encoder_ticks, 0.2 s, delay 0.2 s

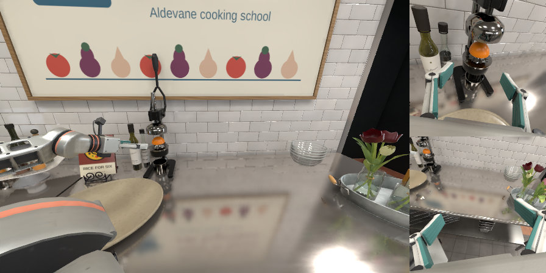R joints 75 57 10 132 -109 122 -32, 364 -278 417, 59 68 -44, 81 -52 28, 144. L joints 87 137 -76 126 -107 30 13, 382 722 234, 88 29 -37, 32 -95 0, 103. Torso joints 243. Camera 138 61 482, 71 63 -31, 66 -75 0
2902,2702,2164,3548,810,3441,1683,144,3036,3607,1178,3486,834,2389,2192,103,243

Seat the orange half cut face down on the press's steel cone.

2902,2701,2164,3548,810,3441,1683,144,3034,3611,1180,3486,851,2389,2176,103,243
